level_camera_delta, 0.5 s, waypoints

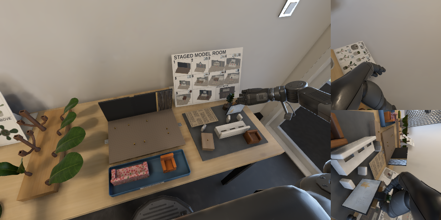R 393 555 524, -19 71 68, -96 0 -27, 5, tips 15 32 124, 15 62 125, 6 43 68, -10 40 61, -21 40 55. L -533 285 54, 35 -13 93, 94 4 -35, 96, tips 15 12 123, 21 -106 124, 4 -106 125, -13 -107 122, -28 -104 102. Base. Head -14 50. Camera 664, 0 77 64, 100 0 0

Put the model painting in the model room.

R501477496500500500495t502515495i502486495m500500495r500501497l500501497 L499500500500500500500 B500500500
